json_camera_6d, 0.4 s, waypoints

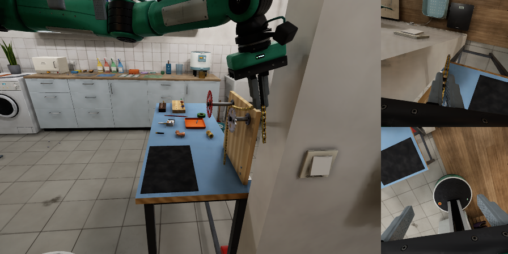R -188 -207 323, -3 92 40, -9 40 -91, 110. L 164 -57 437, 26 87 42, -96 28 2, 7. Camera 1350, 3 -92 -40
{"right": {"position": [-0.188, -0.207, 0.323], "rotation": [0.995, 0.069, -0.072, -0.094, 0.396, -0.914], "gripper": 0.110}, "left": {"position": [0.164, -0.057, 0.437], "rotation": [0.099, 0.411, -0.906, -0.960, 0.280, 0.022], "gripper": 0.007}}

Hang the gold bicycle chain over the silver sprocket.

{"right": {"position": [-0.188, -0.207, 0.322], "rotation": [0.995, 0.067, -0.073, -0.094, 0.396, -0.913], "gripper": 0.110}, "left": {"position": [0.165, 0.054, 0.482], "rotation": [0.097, 0.497, -0.862, -0.945, 0.317, 0.076], "gripper": 0.000}}
